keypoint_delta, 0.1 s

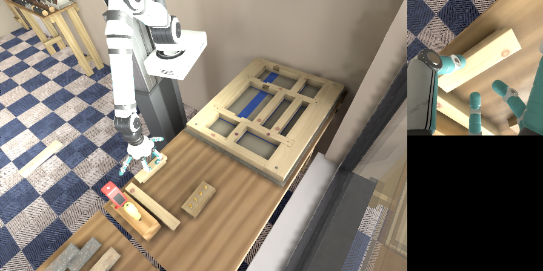R -331 822 552, 1 100 0, 74 0 -67, 53, tips 0 -34 147, 112 -36 129, 20 28 147, -20 28 147, -113 -37 129. Base. Camera 900, -9 77 63, 99 11 0

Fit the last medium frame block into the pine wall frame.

R500506500497500504504500498i500500500m500499500r500500500l500500500
